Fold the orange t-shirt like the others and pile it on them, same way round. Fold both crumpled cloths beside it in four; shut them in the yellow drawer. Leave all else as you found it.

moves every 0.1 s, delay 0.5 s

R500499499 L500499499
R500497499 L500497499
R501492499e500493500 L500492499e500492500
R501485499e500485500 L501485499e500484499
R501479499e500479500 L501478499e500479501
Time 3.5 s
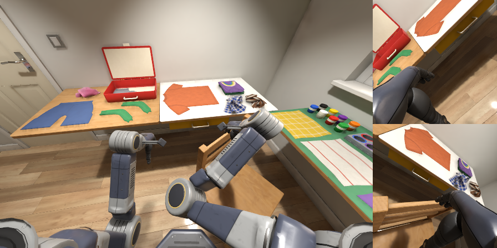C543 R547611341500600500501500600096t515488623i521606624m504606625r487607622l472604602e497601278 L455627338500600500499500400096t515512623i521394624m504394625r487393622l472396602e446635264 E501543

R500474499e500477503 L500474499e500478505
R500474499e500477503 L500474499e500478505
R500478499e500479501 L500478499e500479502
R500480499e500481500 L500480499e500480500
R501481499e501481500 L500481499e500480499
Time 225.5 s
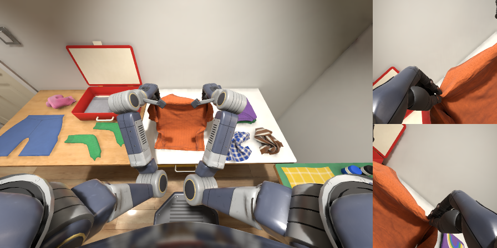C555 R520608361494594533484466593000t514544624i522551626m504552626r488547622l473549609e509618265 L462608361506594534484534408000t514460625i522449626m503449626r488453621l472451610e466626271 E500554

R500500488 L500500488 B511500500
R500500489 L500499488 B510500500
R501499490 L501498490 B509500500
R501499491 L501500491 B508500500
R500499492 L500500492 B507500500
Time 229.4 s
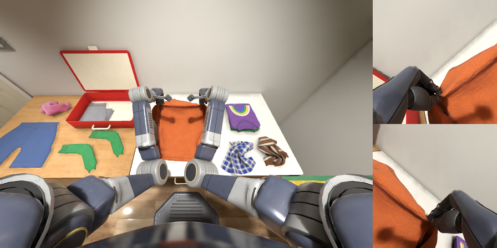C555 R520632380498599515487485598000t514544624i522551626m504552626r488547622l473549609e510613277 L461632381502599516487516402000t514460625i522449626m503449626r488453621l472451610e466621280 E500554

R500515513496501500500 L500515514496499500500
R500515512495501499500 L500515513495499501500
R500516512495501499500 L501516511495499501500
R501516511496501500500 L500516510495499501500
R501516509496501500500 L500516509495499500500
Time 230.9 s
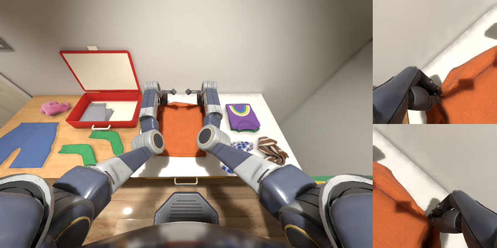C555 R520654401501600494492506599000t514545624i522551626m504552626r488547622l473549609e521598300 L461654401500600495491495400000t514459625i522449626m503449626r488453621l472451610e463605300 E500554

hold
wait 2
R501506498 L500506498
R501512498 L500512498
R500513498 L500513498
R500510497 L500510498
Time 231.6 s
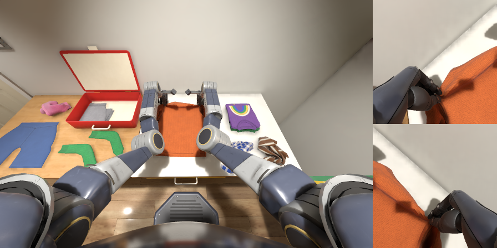C555 R520655401501600494492506599000t514545624i522551626m504552626r488547622l473549609e521599300 L461654401500600495491495400000t514459625i522449626m503449626r488453621l472451610e463605300 E500554

R500508495501500500500e498502498 L500508495
R500506494502500500500 L500506493502500500500
R500505491502500500500 L501505491
R501504489503500501500 L500504490502500500500
R500503489 L500503489503500500500
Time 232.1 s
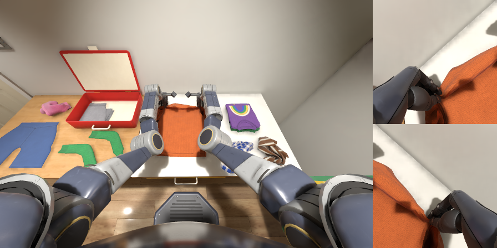C555 R519660400501600494492506599000t514545624i522551626m504552626r488547622l473549609e522599300 L461659401500600495491495400000t514459625i522449626m503449626r488453621l472451610e462605299 E500554

R500502489502500500500 L500502489
R501502488 L500501489501500500500
R501501488 L500501488
R500501488 L500501488
R500501487 L500500488
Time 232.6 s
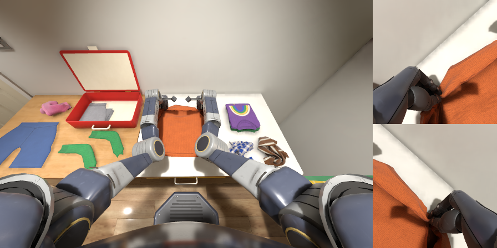C555 R520663397500600498492502600000t514545624i522551626m504552626r488547622l473549609e519604295 L461662397500600499492499400000t514459625i522449626m503449626r488453621l472451610e463610295 E500554

R501501487 L500500487
R500501486 L500501486
R500501486 L500501486
R500501485 L500500486
R500501485 L500500485
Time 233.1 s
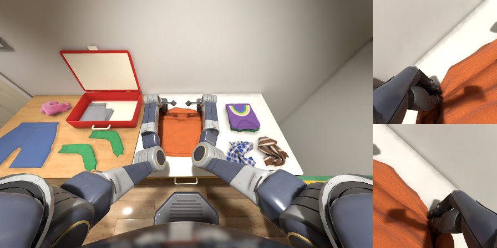C555 R520663391500600500492500600000t514545624i522551626m504552626r488547622l473549609e517609289 L461663391500600500492500400000t514459625i522449626m503448626r488453621l472451610e464616289 E500554

R501501485 L500500485
R501501490 L500500490
L500500497
hold
hold
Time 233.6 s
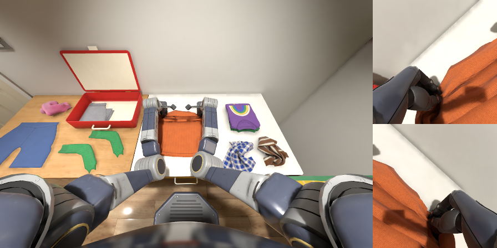C555 R519663384500600500492500600000t514545624i522551626m504552626r488547622l473549609e515613282 L461663384500600500492500400000t514459625i522449626m503448626r488453621l472451610e464620282 E500554

hold
R500500506 L500499506
R500500513 L500499513e504490515
R501499516 L500499516
R501499516 L501499515
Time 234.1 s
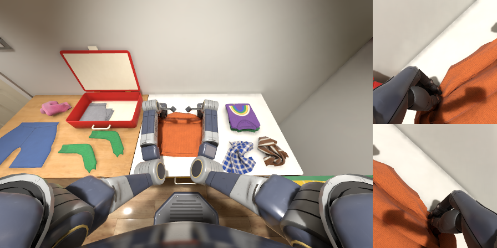C555 R520663381500600500492500600000t514545624i522551626m504552626r488547622l473549609e515615279 L461663382500600500492500400000t514459625i522449626m503449626r488453621l472451610e464622279 E500554

R501499514 L500498514
R500499513 L500498513
R500499512 L500499512
R500500512e503488514 L500500512
R500501512 L500500512
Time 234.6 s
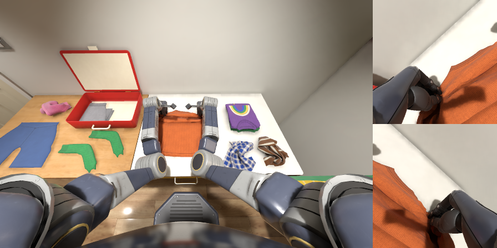C555 R520663387500600499492501600000t514545624i522551626m504552626r488547622l473549609e516612283 L461663387501600500491500400000t514459625i522449626m503449626r488453621l472451610e465619284 E500554

R500501511 L500501511
R501501509501500500500 L500501508
R501501506 L500501506
R501501503 L500502503
R500502501 L500502502
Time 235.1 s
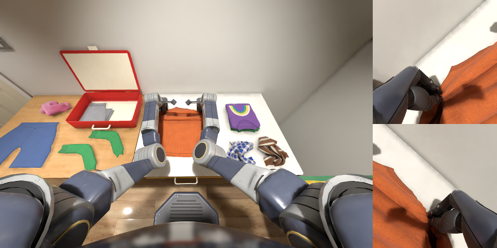C555 R519664394500600499492501600000t514545624i522551626m504552626r488547622l473549609e517607291 L461663394500600500491500400000t514459625i522449626m503449626r488453621l472451610e464614291 E500554

R500503500
L500502500
hold
hold
hold
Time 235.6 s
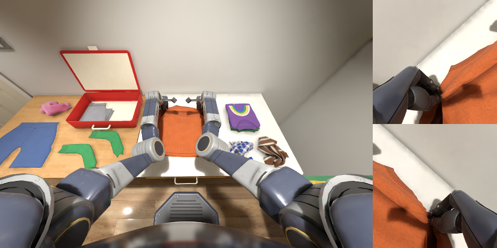C555 R520664398500600500491500600000t514545624i522551626m504552626r488547622l473549609e520604295 L461664398500600500492500400000t514459625i522449626m503449626r488453621l472451610e463610295 E500554

R501503500 L500501500
R501503501t505529485i497483492m501492495r499504500l499503501 L500501501t505468483i497517492m502507495r499496501l499496500
R501502501t502505496i499502499m500505498r499514501l497512502 L500502501t502491495i499498500m501494499r499486502l498489501
R500502501t501482500i500518501m500514499r499522501l499522501 L500501502t501515500i499484500m501486500r499476500l499478501
R500502501t500475501i499520500m500518500r500522500l501523499 L500501502t501522500i499479499m500482500r500481500l501478500
R501501502t502472500i498519499m500516500r501514499 L500500502t501524500i499479498m500482500r501490499
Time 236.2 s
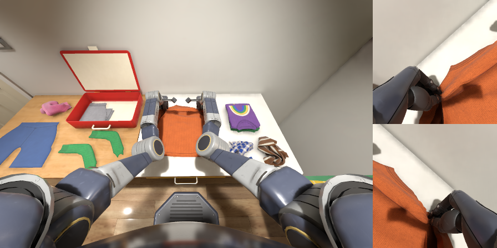C555 R519664399500600500491500600000t514545624i522551626m504552626r488547622l473549609e520604296 L461664399500600500492500400000t514459625i522449626m503449626r488453621l472451610e462610296 E500554

R500501501t501478499i498518498 L501500501t500514500i499483498m500489500r501494499
R500501500t501485499i498513498m500503500 L501500501t500507499i499489498m500494500l500497499
R500500500i499510499 L500499501t500503500i499494499
R500500501t500499500m500501500r500498500l500498500 L500499501i500502501
R500500501t500517499i501493501m500498500 L500499502t500493500i501502502m500501500r500501500l500501500
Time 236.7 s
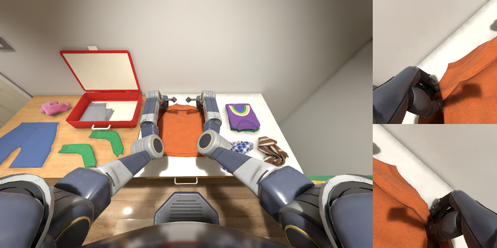C555 R520665400500600500491500600022t515529624i522565626m504567625r487570622l472572610e521603297 L461665401500600500492500400024t515473625i521434625m504433625r487431622l472429610e462609297 E500554

R500499501t501532494i501484499m500494498l500498500 L500499502t501482497i501507501m500504499
Rt503542488i501478497m501491497 Lt502471493i500511499m500507498
Rt503529491m500492498r500498500l500497500 Lt502473492i500513498m500507498l500501500
R501499499t501509498i500493499m500494499r500495500l500494500 Lt501487497i500508499m500505500r500503500l500503500
Rt499494504i500498501m500497501r500493500l500493500 Lt500501502i500501500m500503501r500505500l500505500
